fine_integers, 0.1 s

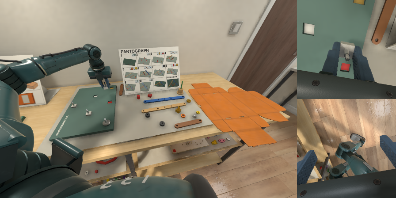R 248 -431 112, 0 0 -100, -84 -55 0, 110. L 492 496 103, 15 10 -98, 55 -84 0, 23. Base. Camera 108 34 427, 72 31 -63, 40 -92 0
24763,-43065,11185,-27612,14923,6,11000,49230,49570,10293,-29521,-8846,-2649,2277,0,0,0

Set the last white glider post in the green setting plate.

24743,-43069,11215,-27616,14925,3,11000,46882,54216,9693,-29429,-9099,-2641,1274,0,8,-2
